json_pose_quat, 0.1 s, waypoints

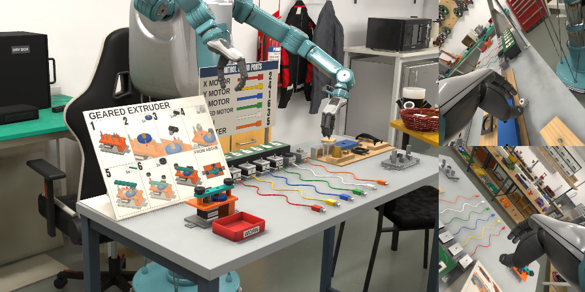R 410 -333 311, 0 0 -100, 100 0 0, 38, tips 15 20 124, 21 73 125, 4 74 125. L 469 277 61, 0 -1 -100, -4 100 -1, 28, tips 15 -25 124, 21 -68 126, 4 -68 125. Base. Camera 1328 -1773 581, -53 80 -26, 83 56 2
{"right": {"position": [0.410, -0.333, 0.311], "rotation": [0.000, -0.707, -0.707, 0.002], "gripper": 0.038, "thumb": [0.015, 0.020, 0.124], "index": [0.021, 0.073, 0.125], "middle": [0.004, 0.074, 0.125]}, "left": {"position": [0.469, 0.277, 0.061], "rotation": [0.002, 0.020, -1.000, 0.003], "gripper": 0.028, "thumb": [0.015, -0.025, 0.124], "index": [0.021, -0.068, 0.126], "middle": [0.004, -0.068, 0.125]}, "base": [0.000, 0.000, 0.000]}

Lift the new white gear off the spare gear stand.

{"right": {"position": [0.410, -0.334, 0.311], "rotation": [0.000, -0.707, -0.707, 0.000], "index": [0.021, 0.073, 0.126]}, "left": {"position": [0.469, 0.277, 0.057], "rotation": [0.001, 0.025, -1.000, 0.001], "thumb": [0.016, -0.025, 0.124], "index": [0.021, -0.069, 0.126]}}
